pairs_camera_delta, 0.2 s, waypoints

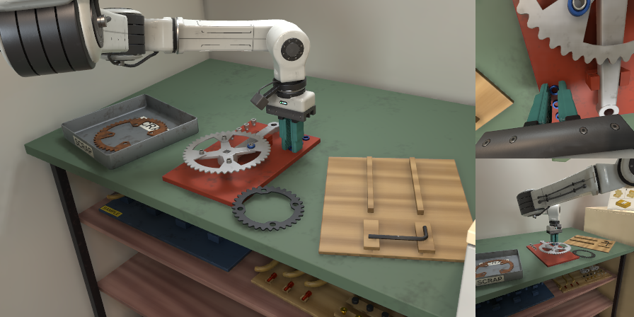R 119 -31 1175, 8 87 48, -78 -24 58, 16. Base. Camera 575, -9 -87 -48

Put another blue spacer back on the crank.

position x=-3 y=-35 z=-19 rotation rx=+0.1 ry=+0.0 rz=+0.0 grip=-16 | base forward=+0 left=+0 turn_left=+0.0
